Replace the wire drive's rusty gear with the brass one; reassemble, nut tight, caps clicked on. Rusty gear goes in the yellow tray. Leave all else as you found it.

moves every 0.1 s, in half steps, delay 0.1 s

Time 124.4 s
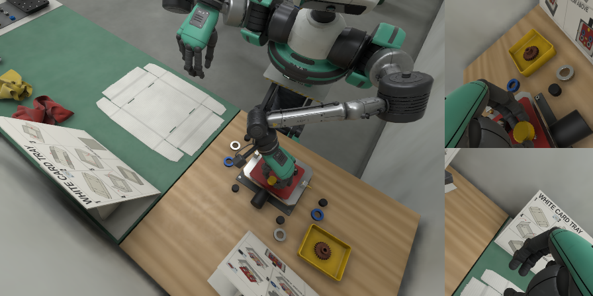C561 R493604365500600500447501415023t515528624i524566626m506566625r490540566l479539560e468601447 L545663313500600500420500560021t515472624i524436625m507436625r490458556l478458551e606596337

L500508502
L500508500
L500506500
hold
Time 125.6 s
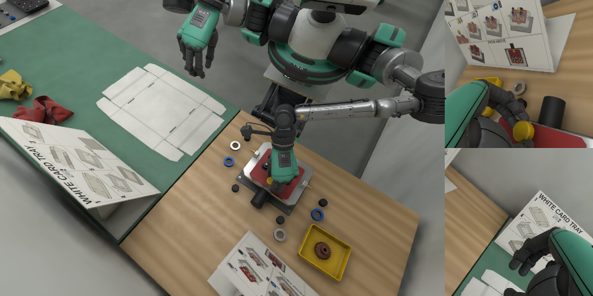C561 R493604365500600500447501415023t515528624i524566626m506566625r490540566l479539560e468601447 L545666313501600500499500600020t516471624i524436625m506437625r490457556l478458551e626592334

L501502504500618502500e600528497
L500502502500610502500
L498502502500600502500
L498500502502592502500
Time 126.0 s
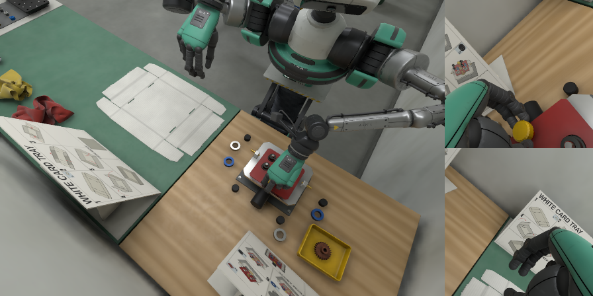C561 R493604365500600501447501415023t515528624i524566626m506566625r490540566l479539560e468601447 L545666313501600499572500570020t515471624i524436625m506436625r490457556l478458551e645597333

L500500502502588502500
Re500500500 L498502502502586502500e508558488
L498502502500590502500e490576482
L500502500500596500500e469580480
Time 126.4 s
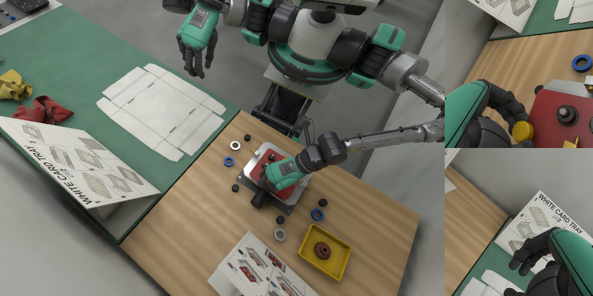C561 R493604365500600500447501415023t515528624i524566626m506566625r490540566l479539560e468601447 L545666313501600499599499514020t514471624i524437625m506437625r490457556l478458551e651606332

L500502500502604500500
L500502500502612500500
L500502502502618500500
L500502502500620500500e380512495
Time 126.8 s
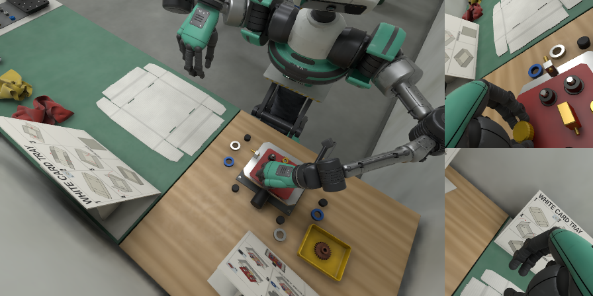C561 R493604365500600500447500415023t515528624i524566626m506566625r490540566l479539560e468601447 L545665313500600499585500447020t515472624i524437625m506437625r490457556l478458551e641618328

L500502502500604498500
L500502502500562498500
L500502502
hold
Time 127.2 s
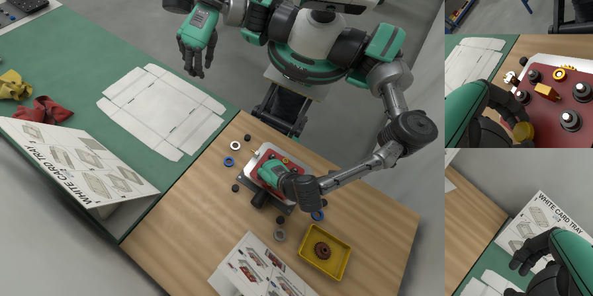C561 R493604365500600500447501415023t515528624i524566626m506566625r490540566l479539560e468601447 L545665314498600500533500406020t516472624i524437625m506438625r490457556l478458551e623620328

hold
L500500500500500500500
hold
hold
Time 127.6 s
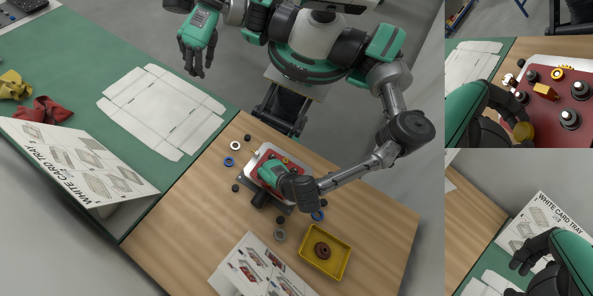C561 R493604365500600500447500415023t515528624i524566626m506566625r490540566l479539560e468601447 L545665313498600500532501405020t516472624i524437625m506438625r490457556l478458551e622620328

hold
L500500500500500500500t500483495m500505498
hold
hold
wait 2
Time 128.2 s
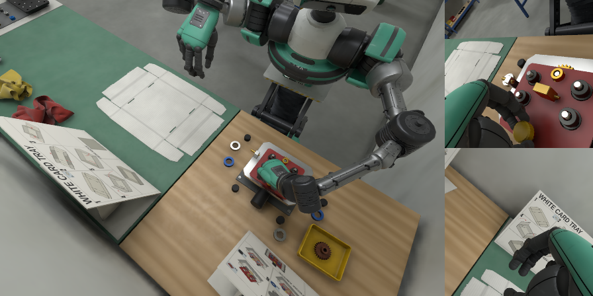C561 R493604365500600500447500415023t515528624i524566626m506566625r490540566l479539560e468601447 L545665313498600500532501405020t515472624i524437625m506437625r490457556l478458551e622620328

L500500500500496498500t500491498i499505498m500503499
L500500502499486496500t500499500i500501500m500501500
L500502502499450496500t500501500i500499500m500499500
L500502500500412498500t501501500i500498500m500498500e589496495
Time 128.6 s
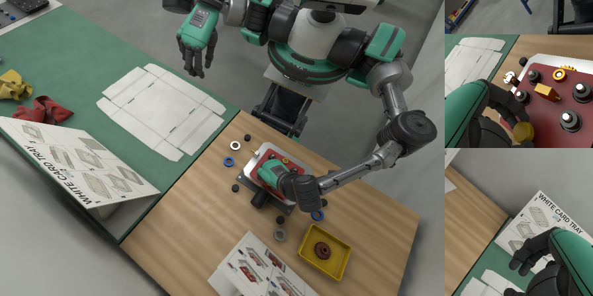C561 R493604365500600500447501415023t515528624i524566626m506566625r490540566l479539560e468601447 L545665314500600500538500408022t515473624i524437625m506437625r490457556l478458551e623620328

L502500500500390500500t501501500i500497500m500497500
L502496502500384502500t501502500i500497500m500497500
L500496502498388502500t500505500i500494500m500494500r500501502l500501501e591476513
L500496502498394502500t500503500r500501504l501502505
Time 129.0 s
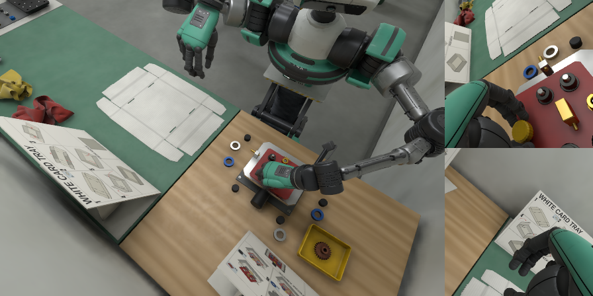C561 R493604365500600500447501415023t515528624i524566626m506566625r490540566l479539560e468601447 L545666313501600500591499458027t515475624i524433625m506433625r490457556l478458551e641619328

L498498502498400502500t500502500i499496500r500503505l500501504e546458515
L500498502500404502500r500501506l500501503
L500496502500418502500m501499500l500500502
L500498502498450502500r500499503
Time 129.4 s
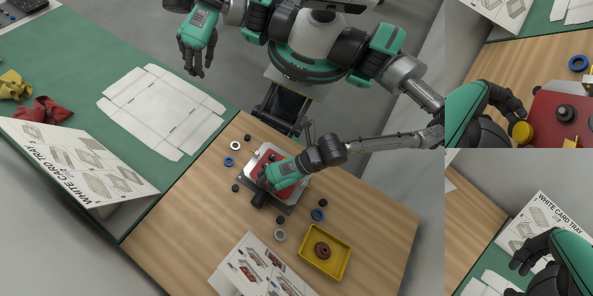C561 R493604365500600500447500415023t515528624i524566626m506566625r490540566l479539560e468601447 L545665314501600500597499525034t515478624i524428625m506429625r490460563l478460555e651612331

Lr500500502l501500502
hold
Lr500501501l500500502
Lr500501501l500500502
hold
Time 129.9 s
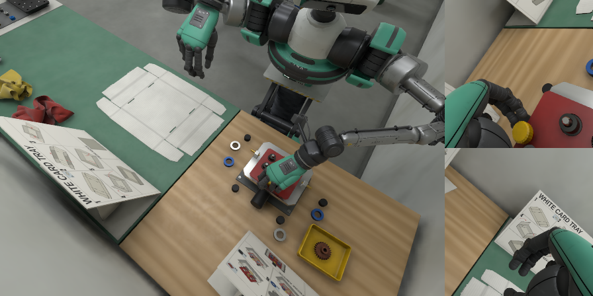C561 R493604365500600500447501415023t515528624i524566626m506566625r490540566l479539560e468601447 L545665314500600499592500539035t515478624i523428625m507428625r490460565l478460558e652610331

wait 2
L500502502
Ll500501500
hold
L500498500
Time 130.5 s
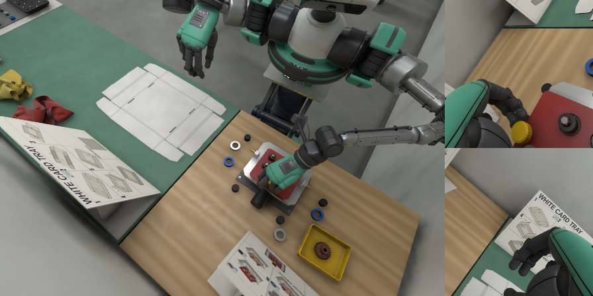C561 R493604365500600500447500415023t515528624i524566626m506566625r490540566l479539560e468601447 L545666314500600499592500539035t515478624i523428625m507428625r490460566l478461559e652610331

hold
L491498488
L480500474
L473500471
L474500475
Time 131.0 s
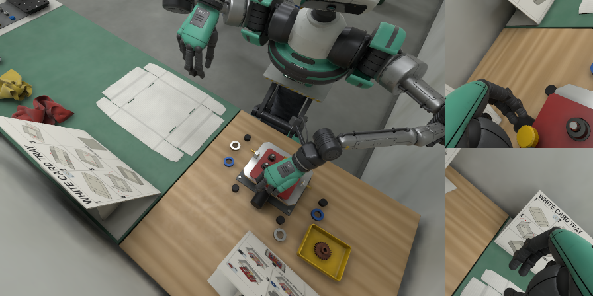C561 R493604365500600500447500415023t515528624i524566626m506566625r490540566l479539560e468601447 L542665311500600499592500539040t516483625i523428625m507428625r490460566l478461559e650610331

L476500485t499491499
L474500493t501487499
L474500503t504485499e477494497
L474500514t507483499e479490498
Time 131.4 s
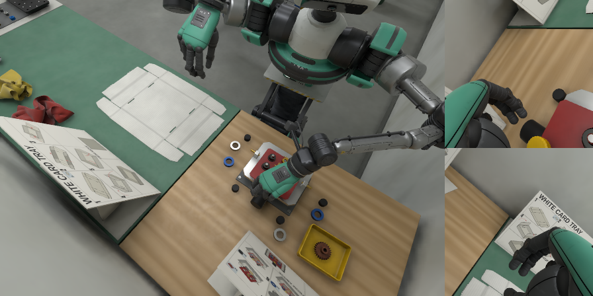C561 R493604364500600501447500415023t515528624i524566626m506566625r490540566l479539560e468601447 L539665308500600499592500539044t508487624i523428625m507428625r490460566l478461559e645610330

L481500525t511485499
L490500531t514490500
L502502530t513499501
L513502522500498500500t507505501
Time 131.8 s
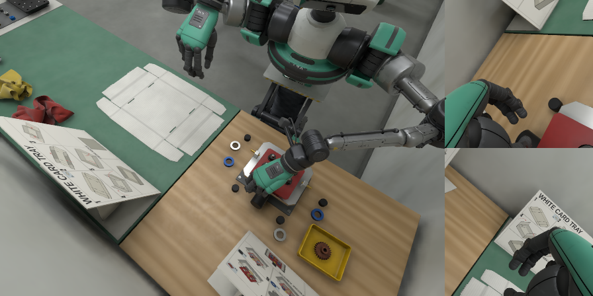C561 R493604365500600500447501415023t515528624i524566626m506566625r490540566l479539560e468601447 L535665312500600499592500538024t517467623i523428625m507428625r490460566l478461559e642609329

L519500512t502506501
L521500504t497507501
L522500495t494509501
L522500487t491510502
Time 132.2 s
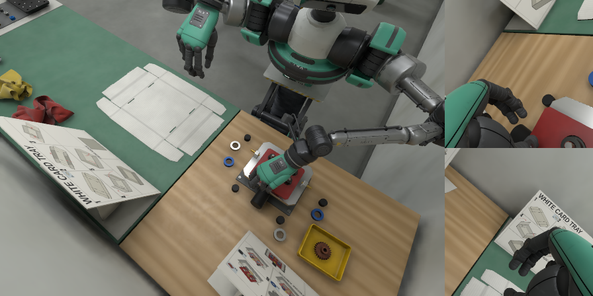C561 R493604365500600500447501415023t515528624i524566626m506566625r490540566l479539560e468601447 L538665314500600499592500539027t523471623i523428625m507428625r490460566l478461559e645609330

L516500480t490510501
L511502473t488509501
L504502469t485505500
L493504469t484499499
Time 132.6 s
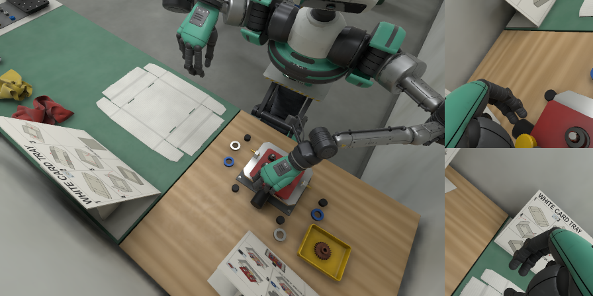C561 R493604365500600500447500415023t515528624i524566626m506566625r490540566l479539560e468601447 L541665312500600499592500540044t522487625i523428625m507428625r490460566l478461559e648610330

L481504479t488492499
L476500493t495490499
L477498505t500490499
L480498512t504490499
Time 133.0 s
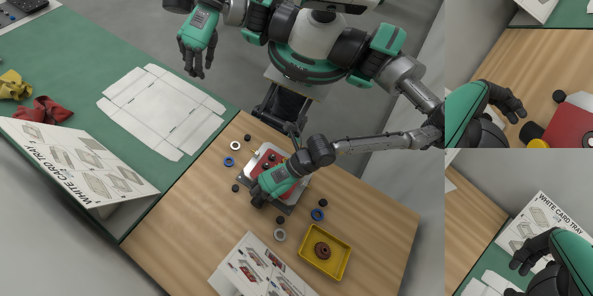C561 R493604364500600501447501415023t515528624i524566626m506566625r490540566l479539560e468601447 L538666308500600500592500539041t504485624i523428625m507428625r490460566l478461559e645610329

L486498519t508490500
L493498526t512493501
L500498529t514497501e502492502
L508502529t515503502e507490503
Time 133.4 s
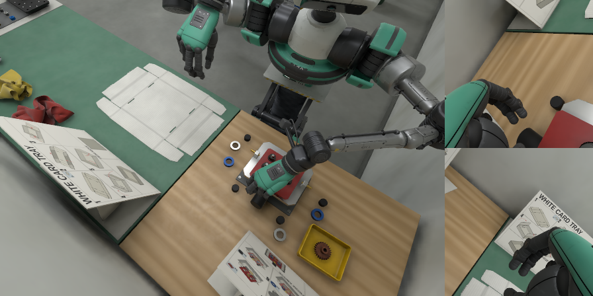C561 R493604364500600501447501415023t515528624i524566626m506566625r490540566l479539560e468601447 L536665310500600499592501539025t505468622i523428625m507428625r490460566l478461559e643610329

L519504521t514509503
L525504511t509513503
L528504496t504514502
L524504487t499513502
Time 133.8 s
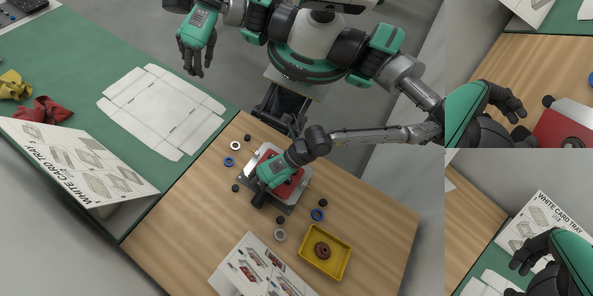C561 R493604365500600500447500415023t515528624i524566626m506566625r490540566l479539560e468601447 L538665314500600499592500539030t523473624i523428625m507428625r490460566l478461559e645609330

L514502481t496510501
L508500478t494508501
L499500476t490503500
L493502475t488498500
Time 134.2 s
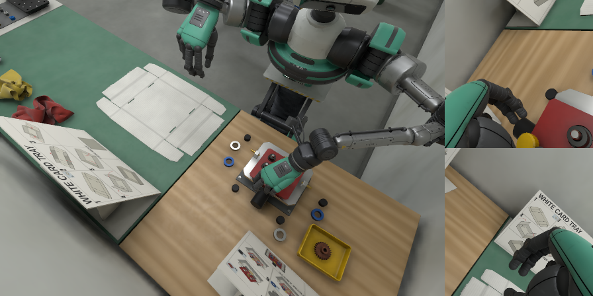C561 R493604365500600500447500415023t515528624i524566626m506566625r490540566l479539560e468601447 L541666311500600499592500539044t526487625i523428625m507428625r490460566l478461559e648609330

L484502481t490493500
L479500488t489486499
L475500499t493481498
L475500509t497478498
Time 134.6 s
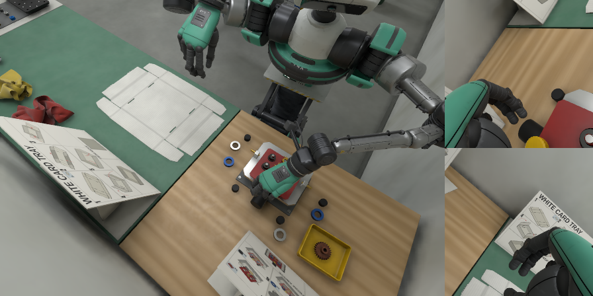C561 R494604365500600500447500415023t515528624i524566626m506566625r490540566l479539560e468601447 L539666308501600500592500540051t510494625i523428625m507428625r490460566l478461559e645610330

L479498519t504478498
L487498527t511482499
L496498531t514488500
L508502529t514498501
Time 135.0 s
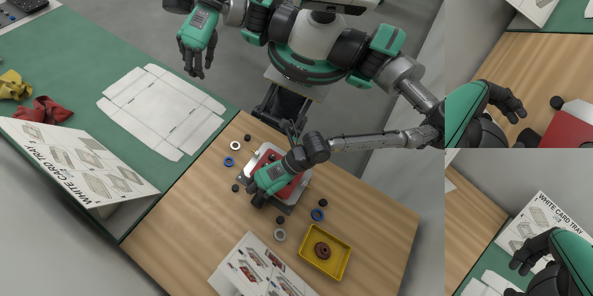C561 R493604364500600501447501415023t515528624i524566626m506566625r490540566l479539560e468601447 L536666311500600499592500539023t506466621i523428625m507428625r490460566l478461559e643610329

L519502521t511505502
L527502513t506508503
L535500503t502511503e532496507
L544502495t498512503
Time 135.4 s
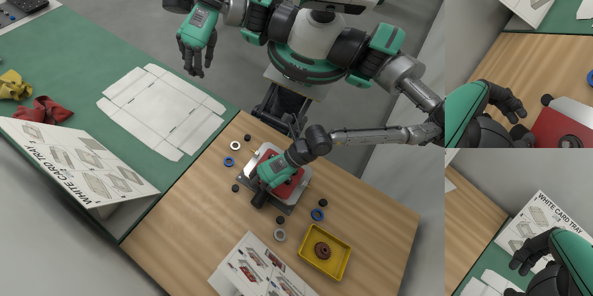C561 R493604365500600500447500415023t515528624i524566626m506566625r490540566l479539560e468601447 L539666315500600499592500539025t521468623i523428625m507428625r490460566l478461559e646610330

L535498493t496511501
Lt495508501
Lt496503500
R498500500 Lt497499500
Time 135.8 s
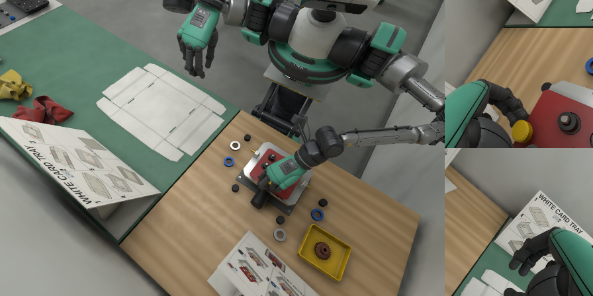C561 R493604365500600500447500415023t515528624i524566626m506566625r490540566l479539560e468601447 L545666314500600499592500539037t518480625i523428625m507428625r490460566l478461559e652610331

hold
hold
L490498484t499499500
L479498470
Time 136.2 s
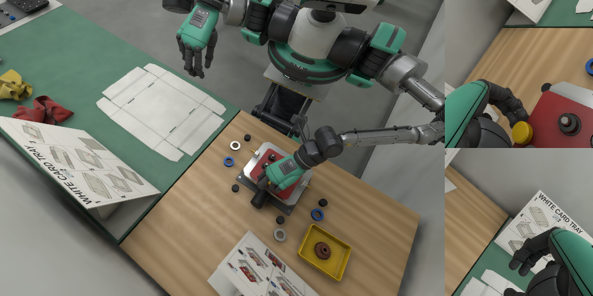C561 R493604365500600500447500415023t515528624i524566626m506566625r490540566l479539560e468601447 L545666314500600499592500539036t516479625i523428625m507428625r490460566l478461559e652610331

L473500469
L475500479
L475500487t500491499
L474500495t502488498
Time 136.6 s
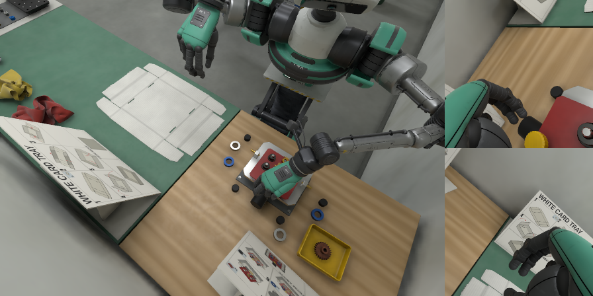C561 R493604365500600500447500415023t515528624i524566626m506566625r490540566l479539560e468601447 L541666308501600500592500539044t512488625i523428625m507428625r490460566l478461559e647610330

L475500507t505486498
L477498517t508486498
L483498526t511489499
L492498530t513493500
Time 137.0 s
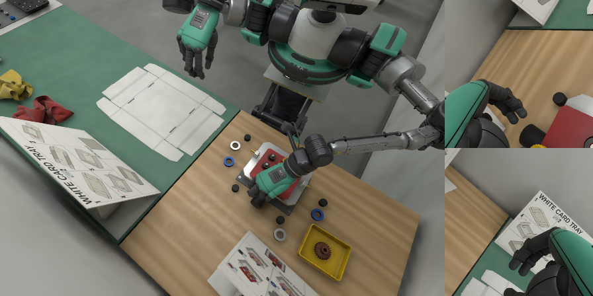C561 R493604364500600501447501415023t515528624i524566626m506566625r490540566l479539560e468601447 L537666308500600499592500539030t507473622i523428625m507428625r490460566l478461559e643610329

L504502530t512501502e507490503
L515502521t508506502
L521500512t503509502
L523500501t500509502
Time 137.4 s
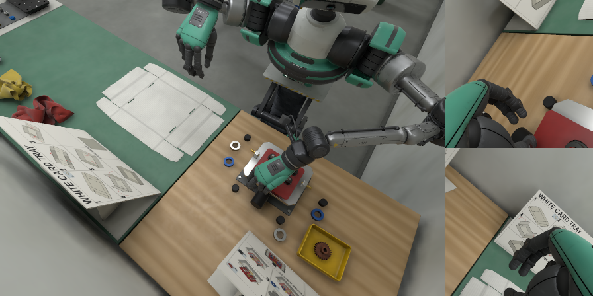C561 R493604365500600500447500415023t515528624i524566626m506566625r490540566l479539560e468601447 L537666314500600499592500539026t522469623i523428625m507428625r490460566l478461559e644608330

L523502493t496511502
L519500486t494509501
L514500479t492509501
L506502472t490507501
